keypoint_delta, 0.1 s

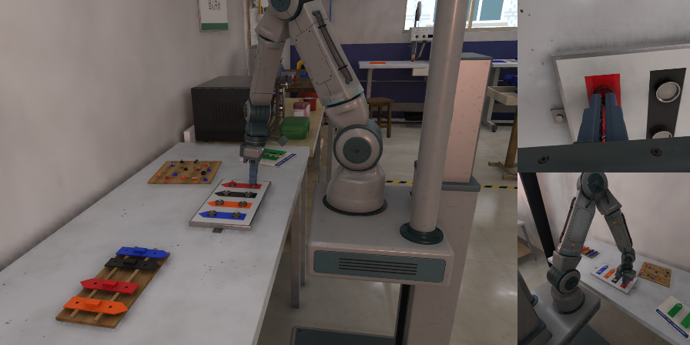R -33 462 1142, -10 100 2, -21 0 -98, 3. Base. Camera 499, -1 36 93, 100 3 0

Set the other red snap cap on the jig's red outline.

R500500500502500511498500489 B500500500
